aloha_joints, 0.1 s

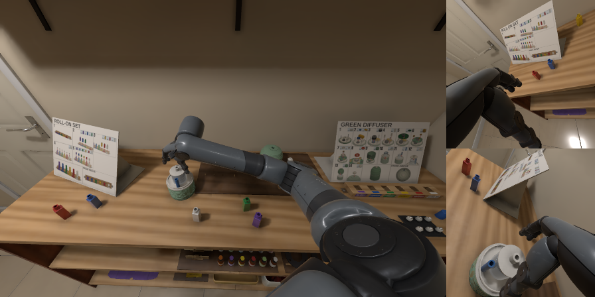R joints 45 42 -42 107 47 -74 29, 617 -74 165, -1 0 -100, 87 50 -1, 96, tips 17 -13 122, 29 105 124, 6 107 125, -13 41 66. L joints -6 57 37 135 67 -99 20, 427 428 292, -1 1 -100, -100 0 1, 96, tips 17 13 122, 29 -106 123, 6 -107 125, -18 -107 121. Torso joints 704. Base. Head -27 38. Camera 127 -39 611, 70 -36 -62, -46 -89 0
[-0.103, 0.992, 0.646, 2.353, 1.161, -1.735, 0.342, 1.00, 0.017, 0.013, 0.122, 0.029, -0.106, 0.123, 0.006, -0.107, 0.125, -0.018, -0.107, 0.121, 0.794, 0.740, -0.725, 1.875, 0.820, -1.293, 0.505, 1.00, 0.017, -0.013, 0.122, 0.029, 0.105, 0.124, 0.006, 0.107, 0.125, -0.013, 0.041, 0.066, 0.704, 0.000, 0.000, 0.000, -0.477, 0.671]

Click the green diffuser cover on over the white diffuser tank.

[-0.102, 0.994, 0.646, 2.357, 1.161, -1.736, 0.346, 1.00, 0.017, 0.013, 0.122, 0.029, -0.106, 0.123, 0.006, -0.107, 0.125, -0.018, -0.107, 0.121, 0.752, 0.814, -0.663, 1.916, 0.880, -1.292, 0.457, 1.00, 0.017, -0.013, 0.122, 0.030, 0.106, 0.124, 0.006, 0.107, 0.125, -0.013, 0.041, 0.066, 0.704, 0.000, 0.000, 0.000, -0.476, 0.671]
